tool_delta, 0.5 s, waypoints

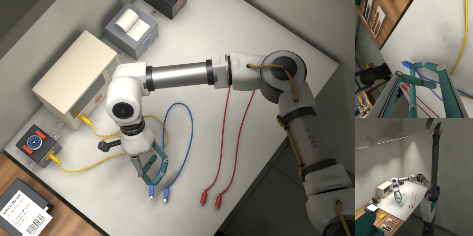R -70 1367 230, 17 85 -49, 29 43 85, 32, tips 0 54 154, 7 -1 197, -7 0 197. Base. Camera 2263, 0 96 28, 100 0 0

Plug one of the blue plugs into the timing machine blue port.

R503511481493515511501t500499500i486500495m514498494 B500500500
